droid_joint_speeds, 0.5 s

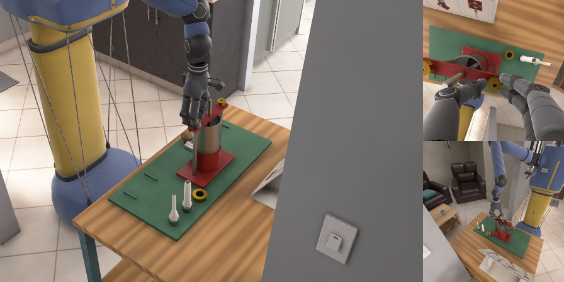R joints 117 29 -138 91 -55 23 -131, 858 -274 1141, 0 1 -100, 18 -98 -1, 23, tips 0 -23 177, 15 21 178, -15 22 178. Torso joints 893. Base. Camera 1561 -1261 2030, -42 65 -63, 82 58 5

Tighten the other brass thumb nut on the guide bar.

[-0.16, 0.11, 0.32, -0.05, -0.29, -0.14, 1.80, 0.97, 0.000, 0.033, -0.011, 0.000, -0.024, -0.008, 0.000, -0.025, -0.007, 0.001, 0.000, 0.000, 0.000]
